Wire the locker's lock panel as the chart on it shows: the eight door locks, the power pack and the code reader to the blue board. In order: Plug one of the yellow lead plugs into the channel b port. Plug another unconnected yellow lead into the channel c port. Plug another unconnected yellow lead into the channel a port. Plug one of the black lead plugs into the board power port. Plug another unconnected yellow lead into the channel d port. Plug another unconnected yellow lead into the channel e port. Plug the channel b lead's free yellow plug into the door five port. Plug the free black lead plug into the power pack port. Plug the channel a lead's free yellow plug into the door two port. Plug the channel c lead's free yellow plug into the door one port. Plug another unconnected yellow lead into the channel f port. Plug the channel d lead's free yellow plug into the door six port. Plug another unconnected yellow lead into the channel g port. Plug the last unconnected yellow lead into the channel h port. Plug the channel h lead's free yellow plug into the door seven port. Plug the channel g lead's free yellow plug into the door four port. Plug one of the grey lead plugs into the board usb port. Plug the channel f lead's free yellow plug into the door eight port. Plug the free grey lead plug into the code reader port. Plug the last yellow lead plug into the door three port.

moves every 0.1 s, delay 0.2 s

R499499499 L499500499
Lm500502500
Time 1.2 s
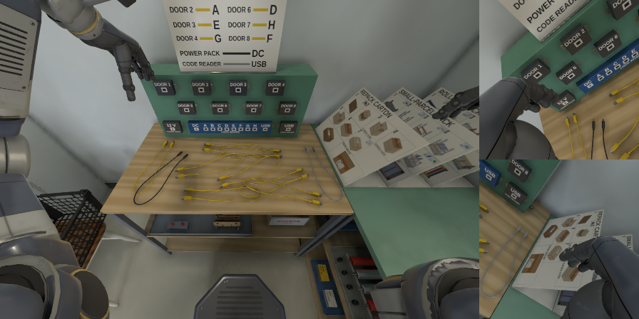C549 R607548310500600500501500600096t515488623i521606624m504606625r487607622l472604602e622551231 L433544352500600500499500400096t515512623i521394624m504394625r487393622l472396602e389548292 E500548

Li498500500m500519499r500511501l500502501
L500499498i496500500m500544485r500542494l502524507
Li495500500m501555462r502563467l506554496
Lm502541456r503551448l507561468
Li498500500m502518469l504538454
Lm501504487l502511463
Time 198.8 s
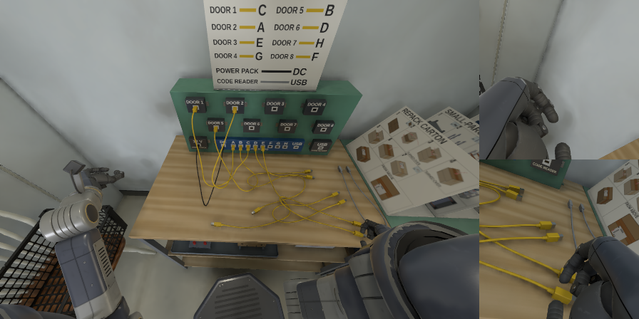C549 R602651291480595525533482593012t518528606i517566608m507544575r490540567l478539560e536634247 L389607332518553583597503477014t517474607i517432608m507456574r490460566l479461559e430634229 E491548

hold
hold
R503503503501500500500
R507506506502499500500
R510509510504499501500
R512513512505500501500
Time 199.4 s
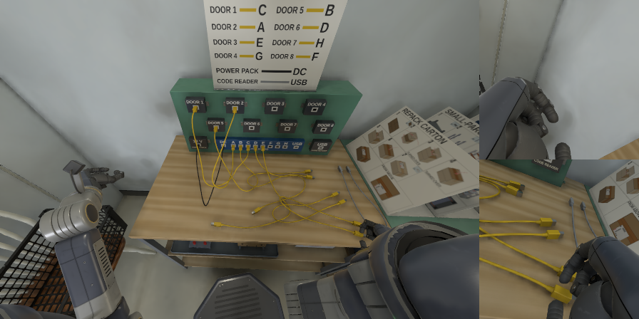C549 R603653292480595526533481593012t518528606i517566608m507544575r490540567l478539560e537635247 L389607332518552583597503477014t517474607i517432608m507456574r490460566l479461559e430634229 E491548

R510516508504500500500
R505516504
R502512501501500500500
R500508500t500504500i501496500
R500504499t500505500i501495500
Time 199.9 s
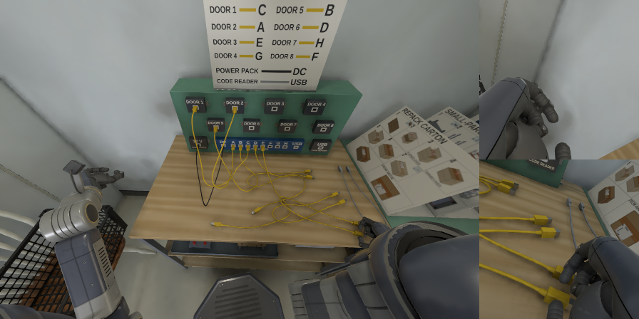C549 R607660297479593531532476592012t518528606i517566608m507544575r490540567l478539560e539635247 L389606332518553583597503477014t517474607i517432608m507456574r490460566l479461559e429634229 E491548

Ri501495500
R500502499i501495500
Ri500495500
R500502500t499502500i500495500
Rt500502499i500496498m500500499r500500499l500500499
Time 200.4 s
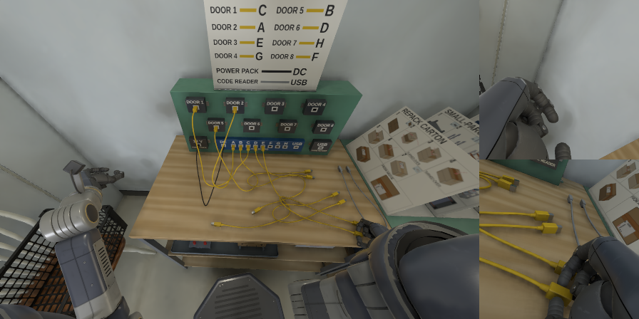C549 R608661297479593531532476592005t518532606i519559608m507544575r490540567l478539560e539635247 L390607332518552583597503477014t517474607i517432608m507456574r490460566l479461559e430634230 E491548

Rt501511494i502490493m500500497r500500497l501500498
Rt502519489i504484488l501500497
Rt502520487i504483488m500500497r500500497
Rt502522487i504481488m500500497r500500497l501500497
R500497499t502522486m500500497r500500497
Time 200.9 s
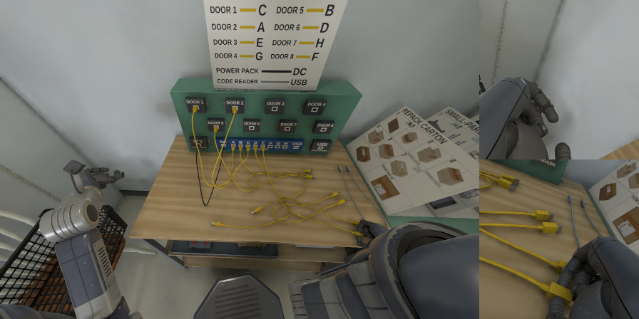C549 R608662297479593532532476592003t518533606i519557607m507544572r490540564l479539558e539635247 L389607332518552583597503477014t517474607i517432608m507456574r490460566l479461559e430634229 E491548

R499492500500499500500m500500497r500500497l501501498
R497486503500496500500t502520486i504482488m500500497r500500497l500500498
R493482506500491500500t501516490i503485491m500500497l500500498
R487483512500482500500t501512493i502489495m500500497r500501497l500500498
R480485519500474500500t501510493i502491495m500500497l500501498
